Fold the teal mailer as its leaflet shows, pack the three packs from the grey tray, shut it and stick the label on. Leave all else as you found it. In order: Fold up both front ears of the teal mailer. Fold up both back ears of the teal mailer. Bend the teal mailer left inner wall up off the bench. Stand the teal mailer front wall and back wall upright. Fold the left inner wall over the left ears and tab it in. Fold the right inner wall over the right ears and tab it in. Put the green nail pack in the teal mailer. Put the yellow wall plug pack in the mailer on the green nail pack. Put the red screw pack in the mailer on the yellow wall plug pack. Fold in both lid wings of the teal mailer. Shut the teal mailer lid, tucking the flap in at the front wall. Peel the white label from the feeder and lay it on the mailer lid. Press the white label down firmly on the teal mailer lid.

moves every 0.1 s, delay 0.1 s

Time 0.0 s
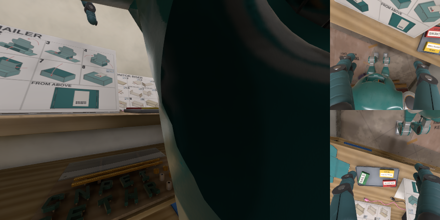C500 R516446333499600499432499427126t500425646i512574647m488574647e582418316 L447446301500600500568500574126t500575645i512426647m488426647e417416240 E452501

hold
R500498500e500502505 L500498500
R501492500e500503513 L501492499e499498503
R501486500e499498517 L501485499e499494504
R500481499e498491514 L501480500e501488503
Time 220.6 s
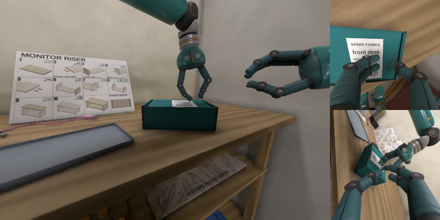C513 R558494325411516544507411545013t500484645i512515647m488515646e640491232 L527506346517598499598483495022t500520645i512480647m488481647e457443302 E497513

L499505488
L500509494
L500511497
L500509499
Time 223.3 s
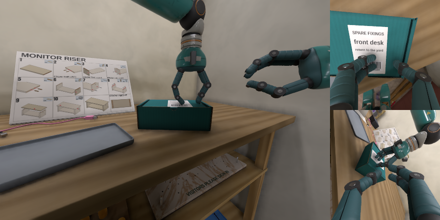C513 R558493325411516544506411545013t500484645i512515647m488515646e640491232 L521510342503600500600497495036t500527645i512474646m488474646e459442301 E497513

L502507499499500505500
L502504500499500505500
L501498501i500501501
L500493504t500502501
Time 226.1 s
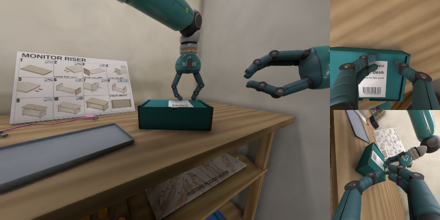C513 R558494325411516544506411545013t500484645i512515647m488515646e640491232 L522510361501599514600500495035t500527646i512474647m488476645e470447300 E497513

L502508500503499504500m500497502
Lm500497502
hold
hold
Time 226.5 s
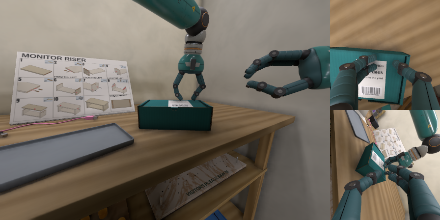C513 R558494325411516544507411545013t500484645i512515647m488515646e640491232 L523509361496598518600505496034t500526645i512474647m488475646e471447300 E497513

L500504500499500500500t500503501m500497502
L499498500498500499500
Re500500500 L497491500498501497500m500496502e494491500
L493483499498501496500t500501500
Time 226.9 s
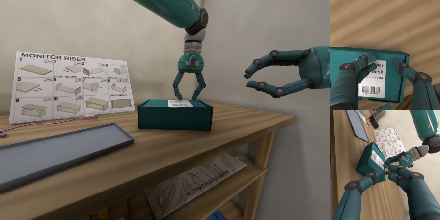C513 R558493325411516544507411545013t500484645i512515647m488515646e640491232 L522508361498599516600502495038t500528646i512474647m488472648e470445299 E497513

L481480496497500495500t500499500m500501499
L469482494495500495500
L460483493494501494500m500502499
L457483492494501493500
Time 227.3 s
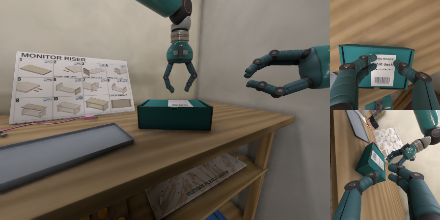C513 R558493325411516544507411545013t500484645i512515647m488515646e640491232 L508498358508599509600493494036t500527646i512474647m488474647e453438301 E497513

L457483491494500493500
L459484491493500494500
L465487493494501495500
L474491495496501497500
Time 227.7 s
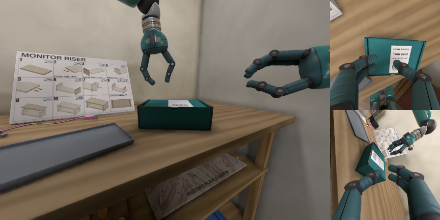C513 R558493325411516544507411545013t500484645i512515647m488515646e640491232 L491492354517599501598483495036t500527646i512474647m488474647e432435300 E497513

L486495498
L496499499499500500500
hold
hold
L511504493500500501500
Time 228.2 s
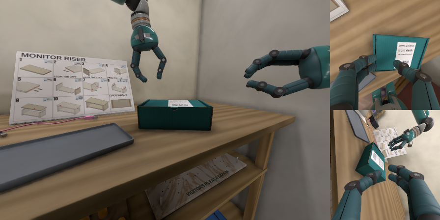C513 R558493325411516544507411545013t500484645i512515647m488515646e640491232 L489491353517599499598483495036t500527646i512474647m488474647e429435299 E497513

L523509486500500503500
L533513479500501506500
L538515475500501507500e530494501
L539517474501500506500
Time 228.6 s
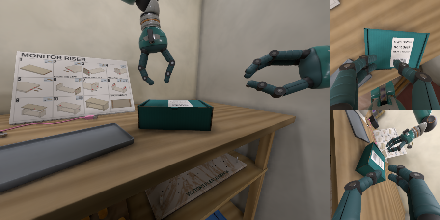C513 R558493325411516544507411545013t500484645i512515647m488515646e640491232 L500495346511599499599489494036t500527646i512474647m488474647e438433300 E497513

L535518476501500505500
L522521484500501504500
L510522494
L503520498
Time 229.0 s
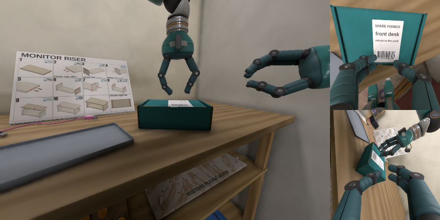C513 R558493325411516544507411545013t500484645i512515647m488515646e640491232 L512504338504600500600496493036t500527646i512474647m488474647e447435301 E497513

L500517500
L500514500
L500511500500500501500
L501509500500500505500
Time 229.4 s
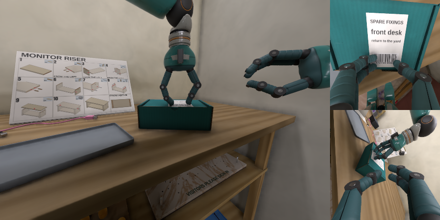C513 R558493325411516544506411545013t500484645i512515647m488515646e640491232 L513510338504600500600496493035t500527646i512475646m488474646e448437302 E497513

L501507500500500508500i500498501
L501502500500500506500
L499496500
L498488502t500502501
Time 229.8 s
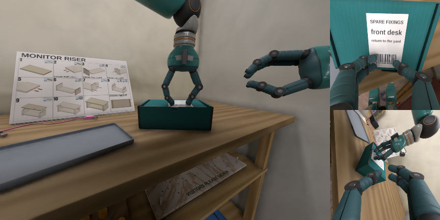C513 R558494325411516544507411545013t500484645i512515647m488515646e640491232 L513510338495600501600505493035t500526645i512474647m488474647e452437301 E497513

L500482505500500499500
L501486513499500497500
L500495520499500495500
L500504519500500495500
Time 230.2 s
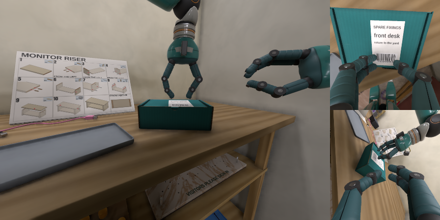C513 R558493325411516544507411545013t500484645i512515647m488515646e640491232 L513504343500600500600500493037t500527646i512474647m488474647e453437301 E497513

L500508515500500496500
L500512508
L501514503500500499500
L500513500
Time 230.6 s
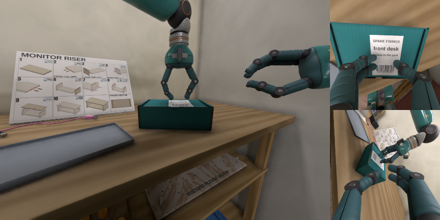C513 R558493325411516544507411545013t500484645i512515647m488515646e640491232 L513508347503600499600497493037t500527646i512474647m488474647e453442302 E497513

L500509499501500501500
L501508499500500505500
L502506499500500508500i500499501
L501499499500500506500i500499501m500499500e513497497
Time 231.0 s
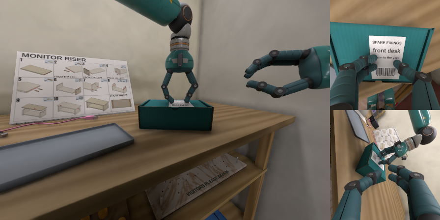C513 R558493325411516544506411545013t500484645i512515647m488515646e640491232 L513510347499600501600501494035t500526645i512474646m488474647e457442302 E497513

L499492500
L499486503499500500500
L500484507499500498500
L501490515500500496500
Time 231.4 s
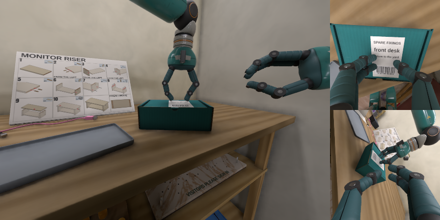C513 R558494325411516544507411545013t500484645i512515647m488515646e640492232 L513505349497600500600503494036t500527646i512474647m488474646e459440301 E497513

L501497521500500495500
L500505518500500496500
L500511512500500497500
L500514506
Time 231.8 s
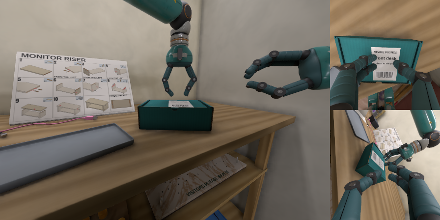C513 R558494325411516544507411545013t500484645i512515647m488515646e640492232 L514506355502600500600498494036t500527646i512474647m488474646e461445302 E497513

L500514502
L500511500
L501508499501500502500
L501508499502500505500
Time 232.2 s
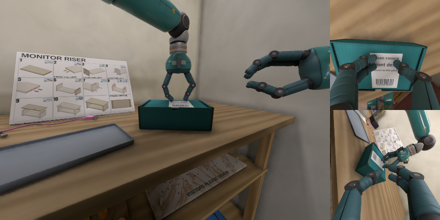C513 R558494325411516544506411545013t500484645i512515647m488515646e640492232 L514510357502600501600498494035t500527646i512475646m488475646e462447302 E497513

L502507499503500507500m500499501
hold
L499507500500500503500
R500500501
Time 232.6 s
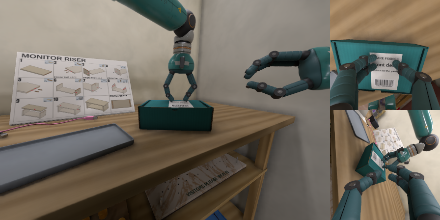C513 R558494325411516544507411545013t500484645i512515647m488515646e640492232 L514510357497600504600504494035t500525645i512474647m488474647e464446301 E497513

hold
L499507500t500507502i500496500m500496500
L499503500t500518501i500488500m500488500
L499498499t500525501i500484500m500484500
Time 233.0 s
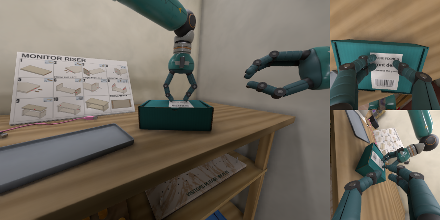C513 R558494325411516544507411545013t500484645i512515647m488515646e640492232 L514509357496600504600504494051t500534646i512467647m488467647e465446301 E497513

L500488499t500525499
L499478499
L493470497t500499500
L484467494t500493501
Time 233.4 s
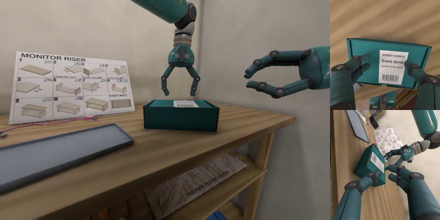C513 R558494325411516544507411545013t500484645i512515647m488515646e640492232 L513501356495600504600505494078t500552645i512458647m488458647e464442300 E497513

L475468492t500492501
L470472491e466473495
L473478491
L480484493
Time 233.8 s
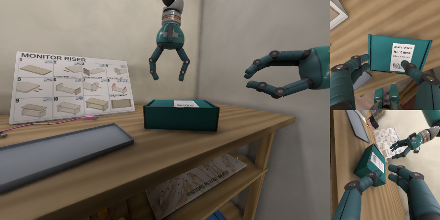C513 R558494325411516544507411545013t500484645i512515647m488515646e640492232 L501489352495600504600505494070t500545646i512457647m488457647e450431299 E497513

L490491496
L497498499
hold
hold
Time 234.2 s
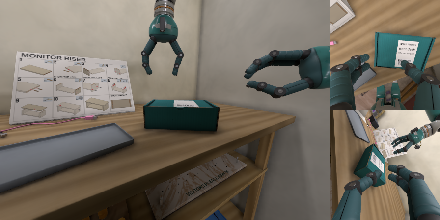C513 R558494325411516544507411545013t500484645i512515647m488515646e640491232 L498486351495600504600505494070t500545646i512457647m488457647e447429298 E497513

hold
hold
hold
hold
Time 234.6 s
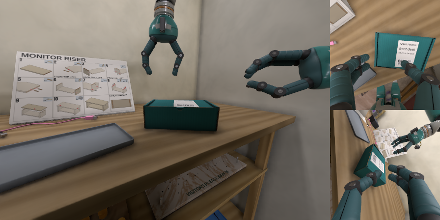C513 R558494325411516544507411545013t500484645i512515647m488515646e640491232 L498486351495600504600505494070t500545646i512457647m488457647e447429298 E497513

hold
hold
hold
hold
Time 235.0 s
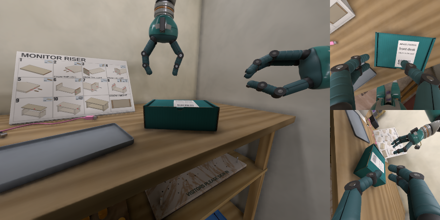C513 R558494325411516544507411545013t500484645i512515647m488515646e640491232 L499486351495600504600505494070t500545646i512457647m488457647e447429298 E497513

done
